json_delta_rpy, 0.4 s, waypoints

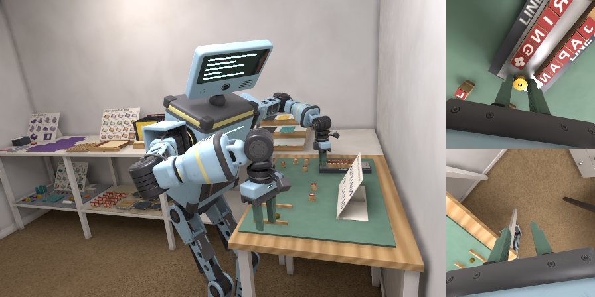R 540 -373 214, 0 1 -100, -14 -99 -1, 36. L 328 489 47, 1 -1 -100, 68 -73 1, 27. Base. Camera 942 -953 633, -64 71 -29, 76 64 -11

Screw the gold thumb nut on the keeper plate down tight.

{"left": {"position": {"x": 0.1, "y": 0.1, "z": 0.4}, "rotation": {"roll": 0.1, "pitch": 0.3, "yaw": 52.2}}, "base": {"forward": 0.0, "left": 0.1, "turn_left": 0.0}}
